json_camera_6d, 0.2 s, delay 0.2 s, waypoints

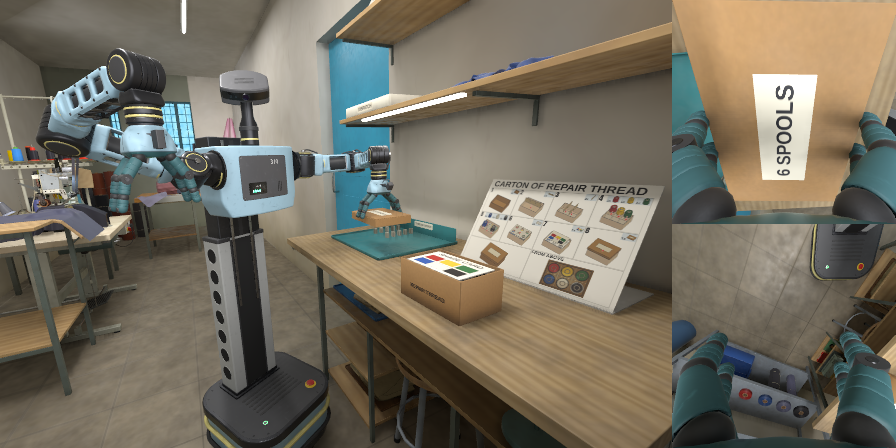R -337 -46 582, 5 98 20, 61 -19 77, 112, tips 19 -66 131, 19 66 131, -19 66 131, -19 -66 131. L 164 -35 1163, 5 98 20, -94 11 -33, 112, tips 19 79 123, 19 -79 123, -19 -79 123, -19 79 123. Base. Camera 354, -5 -98 -20
{"right": {"position": [-0.337, -0.046, 0.582], "rotation": [-0.790, -0.089, 0.607, 0.612, -0.189, 0.768], "gripper": 0.112, "thumb": [0.019, -0.066, 0.131], "index": [0.019, 0.066, 0.131], "middle": [-0.019, 0.066, 0.131], "ring": [-0.019, -0.066, 0.131]}, "left": {"position": [0.164, -0.035, 1.163], "rotation": [0.350, 0.175, -0.920, -0.936, 0.115, -0.334], "gripper": 0.112, "thumb": [0.019, 0.079, 0.123], "index": [0.019, -0.079, 0.123], "middle": [-0.019, -0.079, 0.123], "ring": [-0.019, 0.079, 0.123]}, "base": [0.000, 0.000, 0.000]}

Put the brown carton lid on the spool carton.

{"right": {"position": [-0.336, -0.045, 0.581], "rotation": [-0.790, -0.090, 0.606, 0.611, -0.190, 0.768], "gripper": 0.112, "thumb": [0.019, -0.066, 0.131], "index": [0.019, 0.066, 0.131], "middle": [-0.019, 0.066, 0.131], "ring": [-0.019, -0.066, 0.131]}, "left": {"position": [0.165, -0.034, 1.162], "rotation": [0.337, 0.172, -0.926, -0.940, 0.119, -0.320], "gripper": 0.112, "thumb": [0.019, 0.076, 0.125], "index": [0.019, -0.072, 0.126], "middle": [-0.019, -0.072, 0.126], "ring": [-0.019, 0.073, 0.126]}, "base": [0.096, -0.045, -0.101]}
